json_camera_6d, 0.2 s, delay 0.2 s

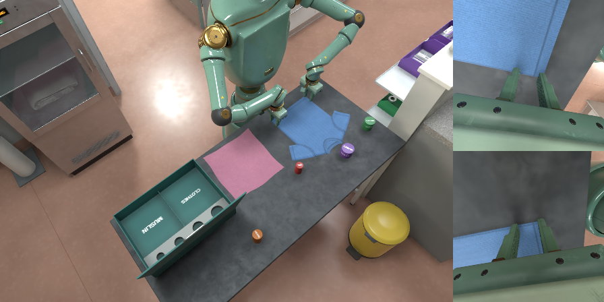R 245 -151 1665, 7 51 86, -63 -65 44, 32. L 434 -287 1730, 8 51 86, -63 -65 44, 31. Base. Camera 1398, -8 -50 -86
{"right": {"position": [0.245, -0.151, 1.665], "rotation": [-0.776, 0.568, -0.274, -0.627, -0.646, 0.436], "gripper": 0.032}, "left": {"position": [0.434, -0.287, 1.730], "rotation": [-0.777, 0.570, -0.268, -0.625, -0.647, 0.437], "gripper": 0.031}, "base": [0.000, 0.000, 0.000]}

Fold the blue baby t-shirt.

{"right": {"position": [0.246, -0.149, 1.668], "rotation": [-0.776, 0.568, -0.273, -0.627, -0.645, 0.437], "gripper": 0.032}, "left": {"position": [0.434, -0.285, 1.732], "rotation": [-0.777, 0.570, -0.269, -0.626, -0.646, 0.437], "gripper": 0.031}, "base": [0.000, 0.000, 0.000]}
